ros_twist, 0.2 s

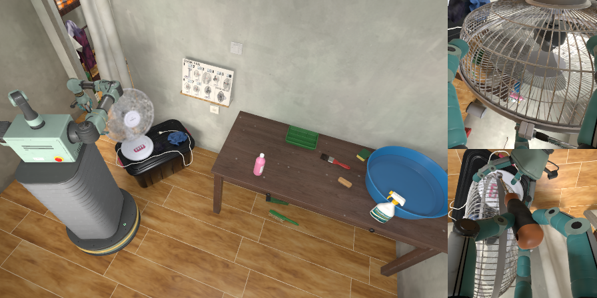R 493 -10 244, 10 0 -100, 84 54 8, 26, tips 0 -19 145, 21 10 146, -16 13 146. L 511 -63 25, 42 -88 -21, 76 21 62, 142, tips 0 87 144, 67 -39 147, -78 -47 142. Base. Camera -948 -871 1614, 61 -6 -79, -4 -100 4

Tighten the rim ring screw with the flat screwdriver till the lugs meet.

right_twist: {linear: {x: 0.000, y: 0.008, z: 0.000}, angular: {x: -0.16, y: -0.15, z: -0.88}}
right_gripper: {position: 0.011}
right_thumb: {thumb_x: 0.000, thumb_y: 0.000, thumb_z: 0.000}
right_index: {index_x: -0.003, index_y: 0.009, index_z: 0.000}
right_middle: {middle_x: 0.000, middle_y: 0.000, middle_z: 0.000}
left_twist: {linear: {x: 0.000, y: 0.000, z: 0.000}, angular: {x: 0.00, y: 0.00, z: 0.00}}
left_gripper: {position: 0.140}
left_thumb: {thumb_x: 0.000, thumb_y: 0.000, thumb_z: 0.000}
left_index: {index_x: 0.000, index_y: 0.000, index_z: 0.000}
left_middle: {middle_x: 0.000, middle_y: 0.000, middle_z: 0.000}
cmd_vel: {linear: {x: 0.000, y: 0.000}, angular: {z: 0.00}}
